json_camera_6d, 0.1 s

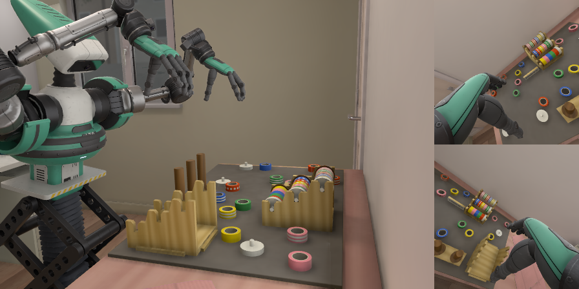R -121 -131 926, 4 98 20, 93 4 -36, 96, tips 15 -12 123, 21 106 124, 4 106 125, -13 107 122, -28 104 102. L 20 -155 1251, 4 98 20, -93 -4 36, 96, tips 15 12 123, 21 -106 124, 4 -106 125, -13 -107 122, -28 -104 102. Base. Camera 1260, -4 -98 -20
{"right": {"position": [-0.121, -0.131, 0.926], "rotation": [0.364, -0.198, 0.910, 0.931, 0.037, -0.364], "gripper": 0.096, "thumb": [0.015, -0.012, 0.123], "index": [0.021, 0.106, 0.124], "middle": [0.004, 0.106, 0.125], "ring": [-0.013, 0.107, 0.122], "little": [-0.028, 0.104, 0.102]}, "left": {"position": [0.020, -0.155, 1.251], "rotation": [-0.364, 0.198, -0.910, -0.931, -0.036, 0.364], "gripper": 0.096, "thumb": [0.015, 0.012, 0.123], "index": [0.021, -0.106, 0.124], "middle": [0.004, -0.106, 0.125], "ring": [-0.013, -0.107, 0.122], "little": [-0.028, -0.104, 0.102]}, "base": [0.000, 0.000, 0.000]}

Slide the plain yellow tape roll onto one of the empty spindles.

{"right": {"position": [-0.119, -0.127, 0.920], "rotation": [0.364, -0.202, 0.909, 0.931, 0.040, -0.364], "gripper": 0.096, "thumb": [0.015, -0.012, 0.123], "index": [0.021, 0.106, 0.124], "middle": [0.004, 0.106, 0.125], "ring": [-0.013, 0.107, 0.122], "little": [-0.028, 0.104, 0.102]}, "left": {"position": [0.021, -0.153, 1.245], "rotation": [-0.364, 0.202, -0.909, -0.931, -0.039, 0.364], "gripper": 0.096, "thumb": [0.015, 0.012, 0.123], "index": [0.021, -0.106, 0.124], "middle": [0.004, -0.106, 0.125], "ring": [-0.013, -0.107, 0.122], "little": [-0.028, -0.104, 0.102]}, "base": [0.020, -0.027, -0.009]}
